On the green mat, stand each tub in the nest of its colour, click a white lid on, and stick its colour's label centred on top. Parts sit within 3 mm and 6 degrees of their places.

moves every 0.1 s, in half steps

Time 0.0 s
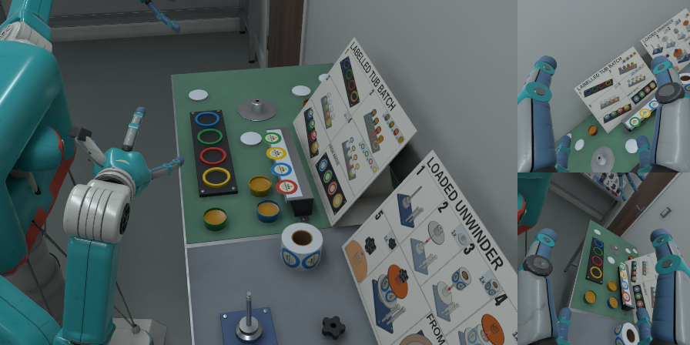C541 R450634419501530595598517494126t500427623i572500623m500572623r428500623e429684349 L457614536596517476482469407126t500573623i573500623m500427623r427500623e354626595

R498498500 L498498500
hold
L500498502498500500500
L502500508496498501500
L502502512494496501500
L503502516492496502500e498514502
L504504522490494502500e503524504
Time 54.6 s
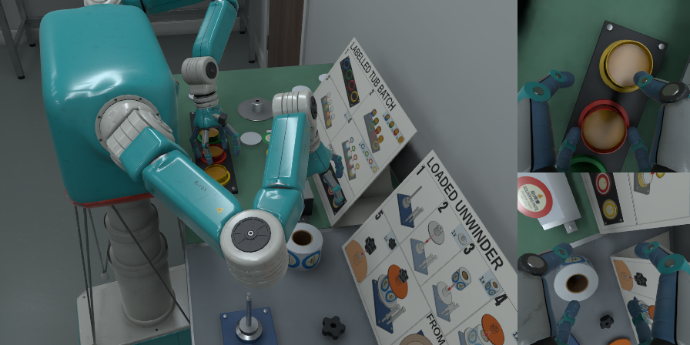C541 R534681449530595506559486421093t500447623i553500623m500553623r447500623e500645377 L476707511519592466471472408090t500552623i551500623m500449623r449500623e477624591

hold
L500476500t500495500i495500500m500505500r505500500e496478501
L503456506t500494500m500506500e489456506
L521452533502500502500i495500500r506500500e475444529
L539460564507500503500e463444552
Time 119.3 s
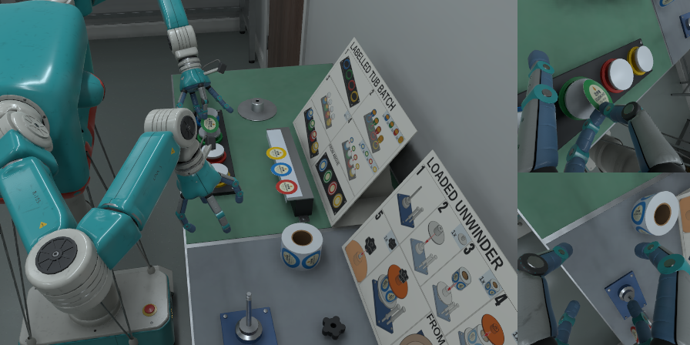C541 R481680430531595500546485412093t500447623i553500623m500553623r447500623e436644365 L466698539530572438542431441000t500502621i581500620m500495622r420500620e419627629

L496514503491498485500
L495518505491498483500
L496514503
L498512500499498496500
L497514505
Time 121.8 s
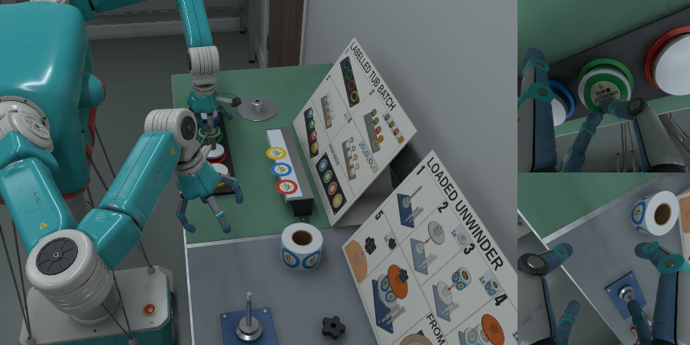C541 R481681430531595500546485412093t500447623i553500623m500553623r447500623e436644365 L465706539495600508555510417005t500507620i584500618m500489622r416500618e443624595

L495500507t500514503i507500495m500489501r491500494
L493498507t500516504i509500492m500489501
L493498507t500518504m500490501r496500497
L497500505t500516503i506500495m500497500r497500497
L497496505t500514503m500501500r497500497
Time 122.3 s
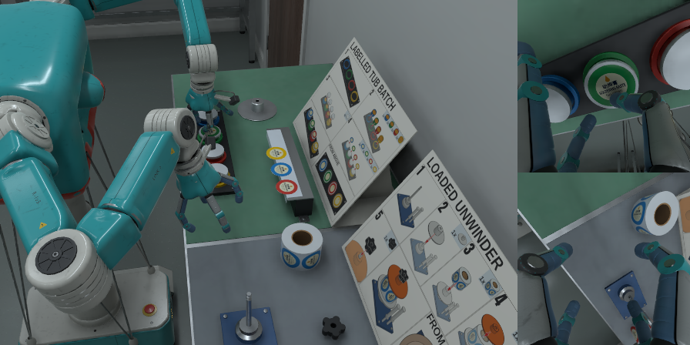C541 R481680430531595500546485412093t500447623i553500623m500553623r447500623e436644365 L464706540494599509555510417029t500520621i591500613m500478623r407500612e442623596

L496490509i505500496r496500497
L493490516t500508503
L490494522t500501502
L492500520t500492500
L496506509t500490499
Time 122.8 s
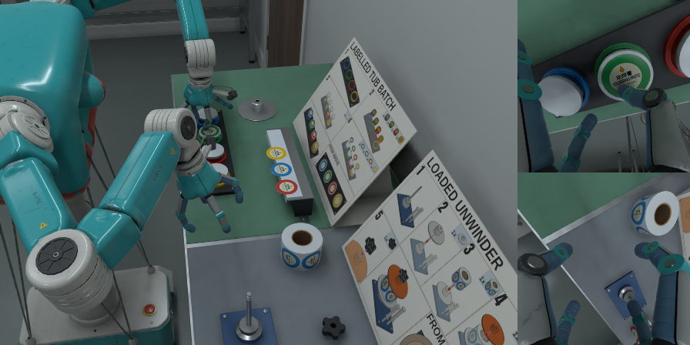C541 R481680430531595500546485412093t500447623i553500623m500553623r447500623e436644365 L462705545495599508555510417036t500528625i596500609m500480623r404500608e440622601

L498508500t500491498
Lt500493498
hold
hold
hold
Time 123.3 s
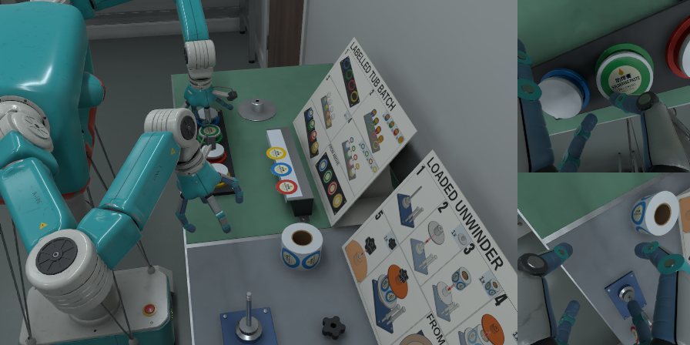C541 R481681430531595500546485412093t500447623i553500623m500553623r447500623e436644365 L462706545495600508555510417025t500518622i596500609m500480623r404500608e440623601

L500482500498500498500t500496501m500504501
L509464494491500494500t500497501e490476510
L532458477476502482500m500504500
L554466461464502474500t500497499m500505498
L561478458457502469500t500490495i498500502m500514493r503500503
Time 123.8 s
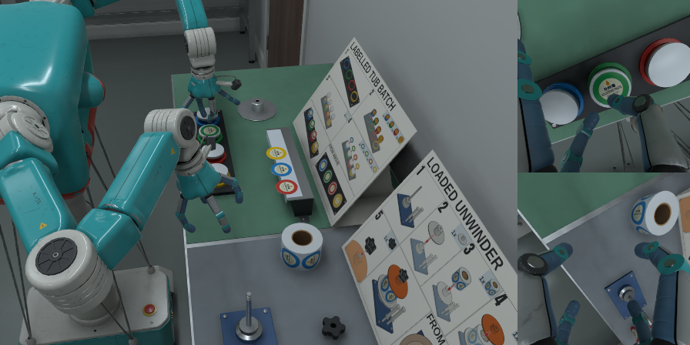C541 R481680430531595500546485412093t500447623i553500623m500553623r447500623e436644365 L469698540507599492554490416018t500515623i596500609m500484623r404500608e437620605

L561486460457504468500t500497499i500500499m500505498r501500500
L558492460455504468500t500494497i498500502m500509496r503500502
L558494460455502466500t500506503i502500498m500494504r499500499
L558496460455502466500r498500498
L558498460455502468500i503500497r498500498
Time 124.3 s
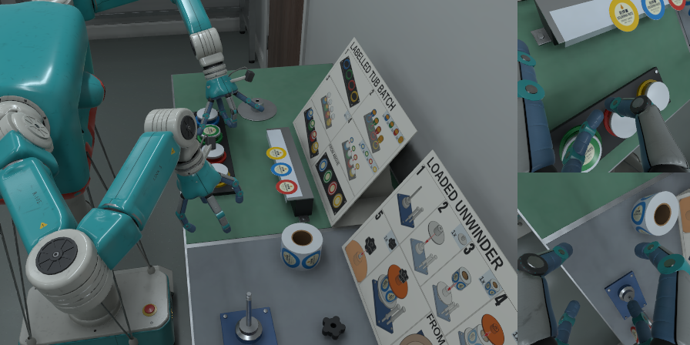C541 R481680430531595500546485412093t500447623i553500623m500553623r447500623e436644365 L487696528534581453540442429011t500512622i594500610m500489622r407500612e434631613

L561502458455504468500r497500497
L563504455457504469500e504574491
L552510463469502475500i503500497r497500497e505564485
L538514474478500482500e505554483
L518508486488500490500e502532489
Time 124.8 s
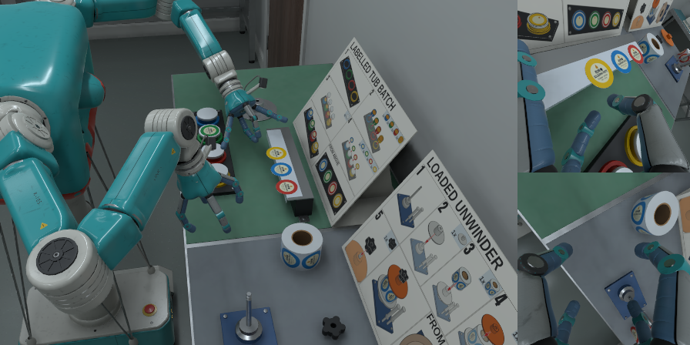C541 R481681430531595500546485412093t500447623i553500623m500553623r447500623e436644365 L502698518549552430521415452016t500515623i594500611m500486623r408500613e435648610

Le499516496
L500496498
hold
L500500498
L507506493
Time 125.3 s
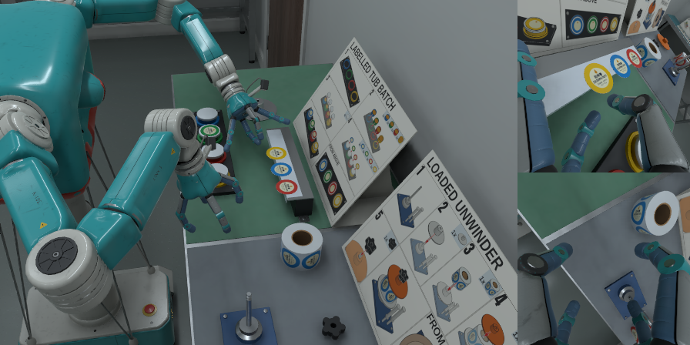C541 R481681430531595500546485412093t500447623i553500623m500553623r447500623e436644365 L503699517550550429520414453016t500515623i594500610m500486623r409500613e435650610

L515512485
L521512482
L519510482
L515508485
L512504489
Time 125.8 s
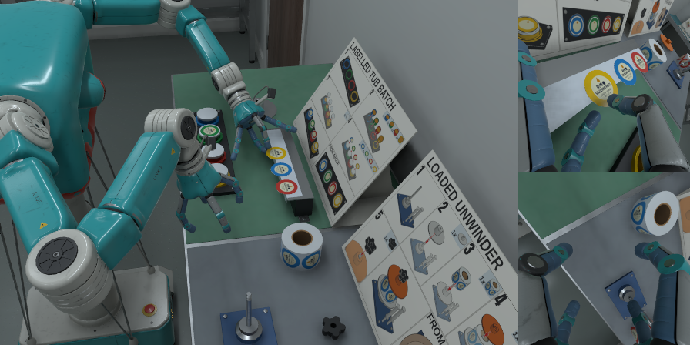C541 R481681430531595500546485412093t500447623i553500623m500553623r447500623e436644365 L508702513550550429520414453016t500515623i594500610m500486623r409500613e439650603

L507500495
L502496498
hold
Lt500495500i502500498m500505500r495500495
hold
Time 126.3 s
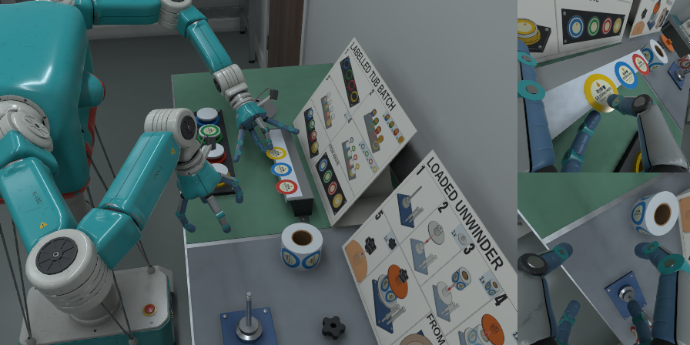C541 R481681430531595500546485412093t500447623i553500623m500553623r447500623e436644365 L509702512550550429520414453015t500514623i594500610m500486624r409500613e440649602

Lt500495500m500506500
Lt500495500m500506500
Lt500495500m500506500
Lt500495500m500506500
Lt500496498m500507497
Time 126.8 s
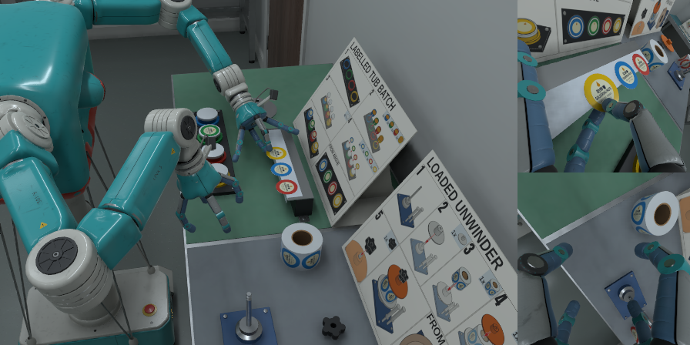C541 R481681430531595500546485412093t500447623i553500623m500553623r447500623e436644365 L509702512550550429520414453000t500507624i594500611m500493624r408500612e440650602

L500494500t500483488i501500499m500526480r498500498
L500492498t500472474i498500501m500538458r501500500
L498490500t500468467i496500503m500541446r503500502
L496490503t500469469i495500504m500540448r504500503
Li497500502m500540449r503500502
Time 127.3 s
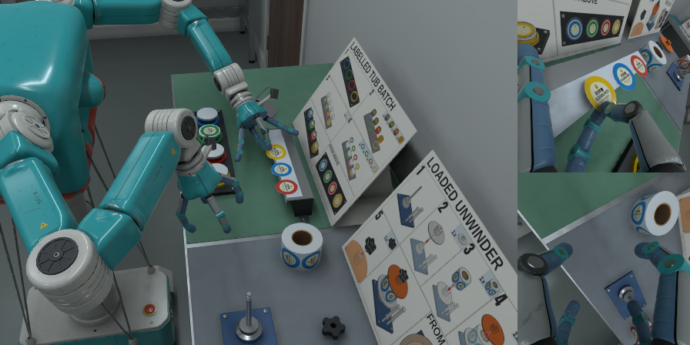C541 R481681430531595500546485412093t500447623i553500623m500553623r447500623e436644365 L509701512550550429520414453000t500503621i588500616m500496622r413500616e440649602

L498500500t500471471i498500501
L500498500
L498492500i497500502r499500499e504486497
L498486500i495500503e504482499
L498484500e500490502
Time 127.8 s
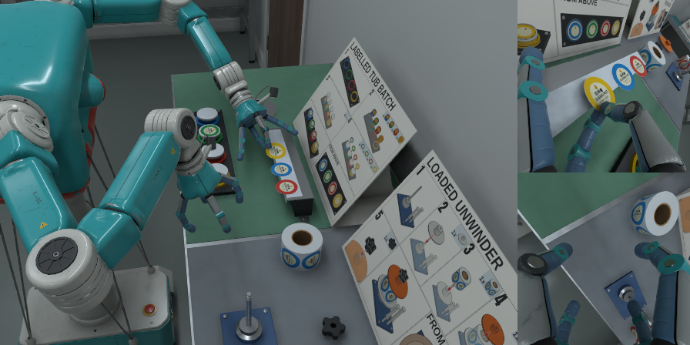C541 R481681430531595500546485413093t500447623i553500623m500553623r447500623e436644365 L509700512550550429520414453000t500503621i584500618m500496622r418500620e440647602

Le498496502
hold
L498498498t500471472i498500501
hold
hold
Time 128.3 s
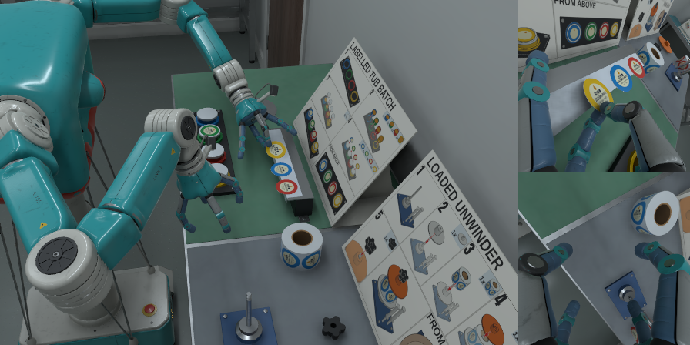C541 R481681430531595500546485412093t500447623i553500623m500553623r447500623e436644365 L509699512550550429520414453000t500503621i580500620m500496622r419500620e440646602

hold
L498496498i498500501
hold
hold
hold
L485492495500500502500
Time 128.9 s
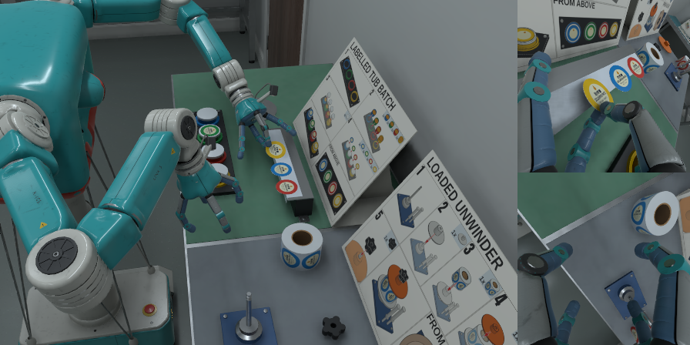C541 R481681430531595500546485412093t500447623i553500623m500553623r447500623e436644365 L509699512550550429520414453000t500503621i578500621m500496622r419500620e440646602

L469486488503500506500
L445486480506502509500
L425490472509502513500
L414492466511502516500
L410492464512502518500e505498493
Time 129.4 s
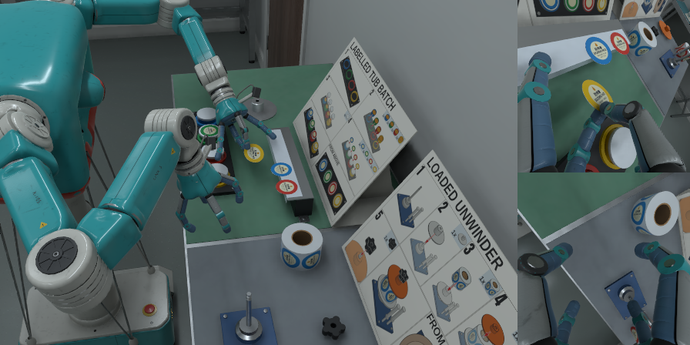C541 R481681430531595500546485413093t500447623i553500623m500553623r447500623e436644365 L493697505544559432528420448000t500503621i578500621m500496622r419500620e438651605

L412494464512502518500e510492486
L418498467511502516500e509496484
L434500476507502513500e507500484
L456500484503500507500
L478500490503500504500
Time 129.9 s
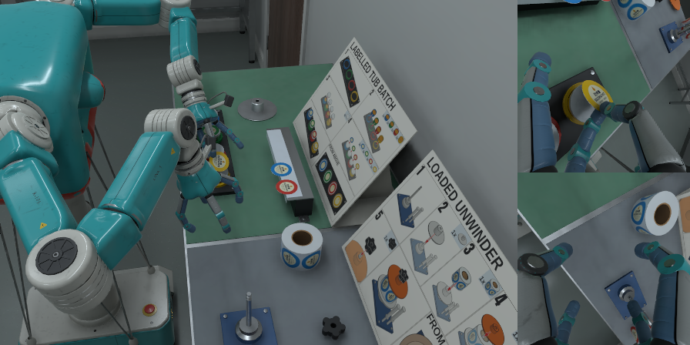C541 R481681430531595500546485412093t500447623i553500623m500553623r447500623e436644365 L474698498535569437537428442000t500503621i578500621m500496622r419500620e440650601

L491498496
hold
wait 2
L500498500
hold
L500500500
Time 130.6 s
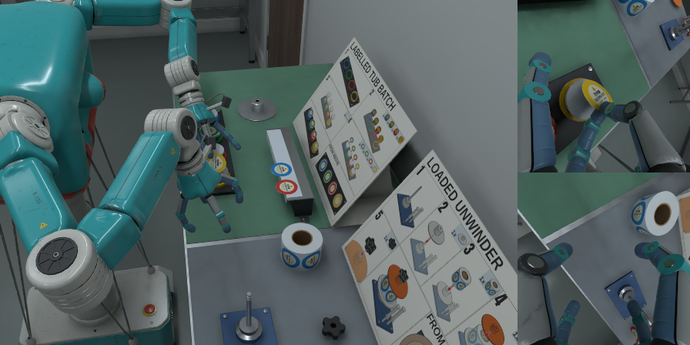C541 R481681430531595500546485412093t500447623i553500623m500553623r447500623e436644365 L473698498534570437538429441000t500503621i578500621m500496622r419500620e440650601

hold
hold
hold
L498506502497504493500
L498514502495508487500
L498516502498506488500
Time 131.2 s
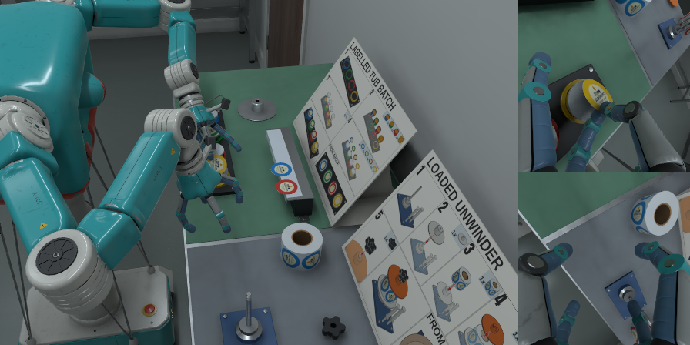C541 R481681430531595500546485412093t500447623i553500623m500553623r447500623e436644365 L473700498536567435532426441000t500503621i578500621m500496622r419500620e439653602

L498512500
L496514503i499500500m500540448
L495514505500496500500
L495512505504494501500
L494508503509494502500i498500501
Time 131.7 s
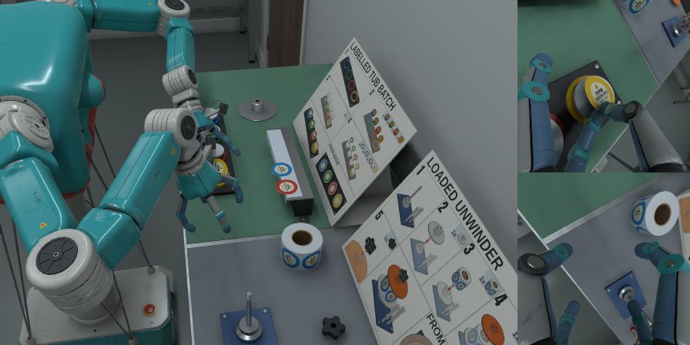C541 R481680430531595500546485413093t500447623i553500623m500553623r447500623e436644365 L472704499538567436532426441000t500503621i577500621m500496622r419500620e438657602

L496506499518492507500
L497504496524492510500t500477481i499500500m500535463r497500498
L499500494529494515500t500491494i501500500m500515490r499500499
L501496494532496518500t500501500m500499500r499500500e530444445
L503494493532498520500t500502500m500498500
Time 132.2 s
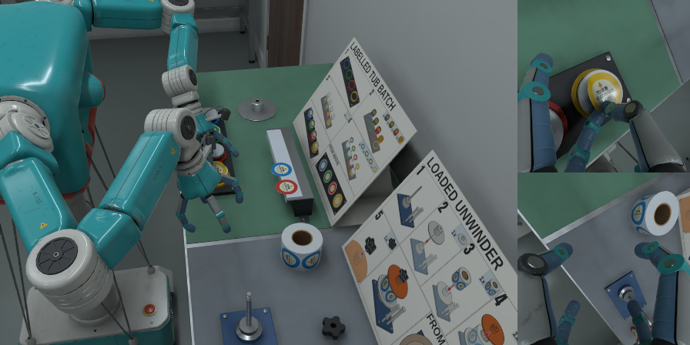C541 R481681430531595500546485412093t500447623i553500623m500553623r447500623e436644365 L472706498532583455543445428000t500504622i577500622m500496623r421500621e444649592

L503496493530500521500t500502500m500498500
L500496492530500521500
L500496492531500523500t500502500i503500498m500497500r497500498
L501496494531500523500t500501500
L501498494530500521500t500499500i503500498m500497500r498500499
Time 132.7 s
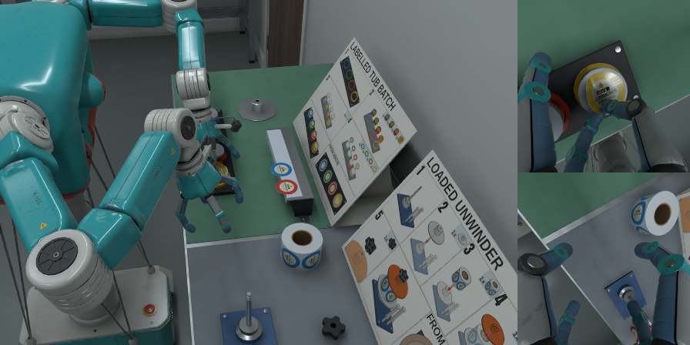C541 R481681430531595500546485412093t500447623i553500623m500553623r447500623e436644365 L473706497514597482551477417001t500507622i578500621m500493622r418500619e448640575

L501498494530500521500t500499500r500500501
L501498494530500521500r501500500
L501498494526500517500r499500500
L499500496521500514500t500504501i503500498m500497500
L498500500514500508500t500506501i509500494m500496500r493500495
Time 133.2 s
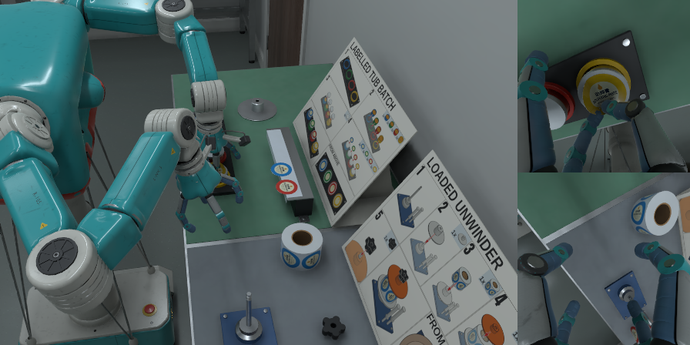C541 R481681430531595500546485412093t500447623i553500623m500553623r447500623e436644365 L473706496496600507553508416002t500506621i580500619m500490623r416500618e448639558

L495502505505500503500t500510502i511500493m500494500r491500493
L493502507t500513503m500493500r491500493
L493500507t500515504i507500495m500491500r492500494
L493500507t500517505i506500495m500489501r495500496
L493498507t500520505i505500496m500486501r497500497
